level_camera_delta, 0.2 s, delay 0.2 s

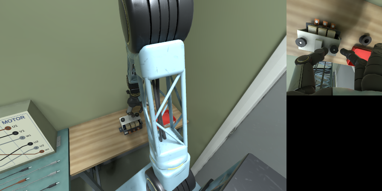R -45 670 576, 1 100 2, 80 -2 60, 37, tips 0 -31 176, 30 121 160, 0 29 178, -30 124 157. Camera 1648, 0 66 75, 100 0 0

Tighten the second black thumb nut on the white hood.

R500505500499427499501t500500500i500504497m500500500r500500500
